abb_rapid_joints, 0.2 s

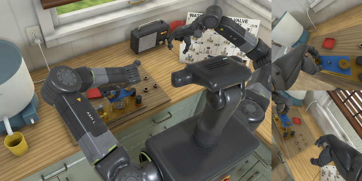R joints 90 67 -64 106 -88 79 -172, 458 -292 302, 0 -1 -100, 85 52 0, 52, tips 15 13 124, 24 80 125, 6 81 125, -10 40 66, -22 39 60. L joints 113 13 -118 105 -106 83 -53, 467 56 151, 1 0 -100, -83 -56 -1, 34, tips 15 -23 124, 24 -71 125, 6 -71 126, -9 -40 62, -21 -40 55. Torso joints 358. Base. Camera -178 337 994, 55 -36 -75, -50 -87 5
T_ROB_R: MoveAbsJ [90.2,67.2,-63.6,106.3,-88.4,78.8,-171.8], vmax, fine, tool0;
T_ROB_R: g_MoveTo 52.3;
T_ROB_R: Set_thumb [15.2,13.3,124.2];
T_ROB_R: Set_index [23.6,80.5,125.5];
T_ROB_R: Set_middle [6.0,80.7,125.0];
T_ROB_R: Set_ring [-10.1,40.0,65.9];
T_ROB_R: Set_little [-21.6,38.9,59.6];
T_ROB_L: MoveAbsJ [113.2,13.0,-118.3,105.0,-105.7,83.4,-53.5], vmax, fine, tool0;
T_ROB_L: g_MoveTo 33.5;
T_ROB_L: Set_thumb [14.9,-22.8,124.0];
T_ROB_L: Set_index [24.0,-71.2,125.4];
T_ROB_L: Set_middle [6.4,-71.4,125.7];
T_ROB_L: Set_ring [-9.4,-39.9,61.5];
T_ROB_L: Set_little [-21.4,-39.8,54.8];
Set_torso [357.8];
Set_base [0.0,0.0,0.0];

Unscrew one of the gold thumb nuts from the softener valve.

T_ROB_R: Set_thumb [15.3,13.7,124.2];
T_ROB_R: Set_index [23.7,80.0,125.6];
T_ROB_R: Set_middle [6.0,80.3,125.2];
T_ROB_R: Set_ring [-10.1,40.1,65.8];
T_ROB_R: Set_little [-21.4,38.9,59.7];
T_ROB_L: MoveAbsJ [114.4,22.1,-119.7,112.9,-116.6,67.8,-75.1], vmax, fine, tool0;
T_ROB_L: g_MoveTo 33.3;
T_ROB_L: Set_thumb [15.3,-23.0,124.0];
T_ROB_L: Set_index [24.2,-70.6,125.4];
T_ROB_L: Set_middle [6.4,-70.6,124.9];
T_ROB_L: Set_ring [-10.4,-41.0,64.5];
T_ROB_L: Set_little [-20.5,-37.7,57.3];
Set_base [-0.1,0.1,0.0];
